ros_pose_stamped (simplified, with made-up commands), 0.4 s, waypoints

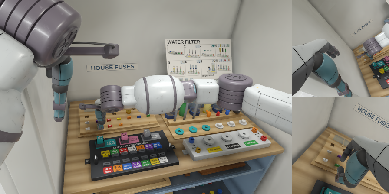R 840 210 66, 9 10 -99, 97 -22 6, 8, tips 24 38 133, 26 79 136, 9 54 93. L 575 359 410, 25 9 -96, -97 9 -24, 119, tips 22 14 152, 30 -130 154, 6 -130 154. Base. Camera 132 362 650, 75 -41 -52, -44 -90 7
right_pose: {position: {x: 0.8399, y: 0.2098, z: 0.0661}, orientation: {x: -0.777, y: -0.626, z: -0.066, w: 0.013}}
right_gripper: {position: 0.0082}
right_thumb: {thumb_x: 0.0240, thumb_y: 0.0376, thumb_z: 0.1333}
right_index: {index_x: 0.0261, index_y: 0.0785, index_z: 0.1355}
right_middle: {middle_x: 0.0089, middle_y: 0.0538, middle_z: 0.0926}
left_pose: {position: {x: 0.5746, y: 0.3595, z: 0.4103}, orientation: {x: -0.672, y: 0.729, z: -0.052, w: 0.123}}
left_gripper: {position: 0.1190}
left_thumb: {thumb_x: 0.0215, thumb_y: 0.0137, thumb_z: 0.1519}
left_index: {index_x: 0.0299, index_y: -0.1297, index_z: 0.1536}
left_middle: {middle_x: 0.0058, middle_y: -0.1302, middle_z: 0.1545}
base: {forward: 0.0000, left: 0.0000, turn_left: 0.000}

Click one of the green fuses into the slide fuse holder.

right_pose: {position: {x: 0.8605, y: 0.2065, z: 0.0401}, orientation: {x: -0.762, y: -0.643, z: -0.074, w: 0.029}}
right_gripper: {position: 0.0083}
right_thumb: {thumb_x: 0.0247, thumb_y: 0.0375, thumb_z: 0.1330}
right_index: {index_x: 0.0267, index_y: 0.0782, index_z: 0.1355}
right_middle: {middle_x: 0.0089, middle_y: 0.0539, middle_z: 0.0927}
left_pose: {position: {x: 0.5744, y: 0.3595, z: 0.4100}, orientation: {x: -0.672, y: 0.729, z: -0.051, w: 0.123}}
base: {forward: -0.0006, left: -0.0002, turn_left: 0.000}
